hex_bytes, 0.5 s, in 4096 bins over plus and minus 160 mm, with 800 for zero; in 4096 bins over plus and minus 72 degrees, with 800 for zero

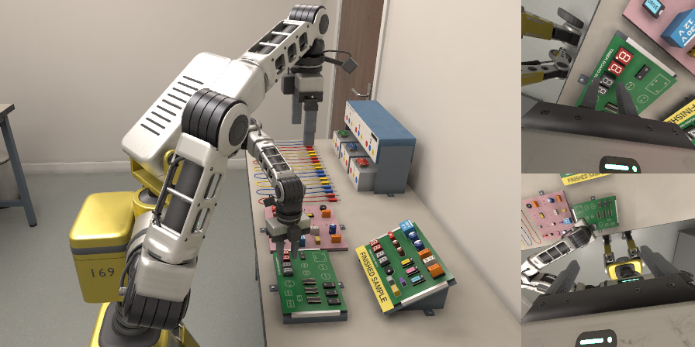R 89 317 822, 0 100 0, 12 0 -99, 110. L 80 734 934, 1 100 0, 92 -1 39, 31. Base. Camera 793, 0 46 89, 100 -1 0

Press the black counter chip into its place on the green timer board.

800800800800800800000B159337E97FE7FE2C8B1F800800800
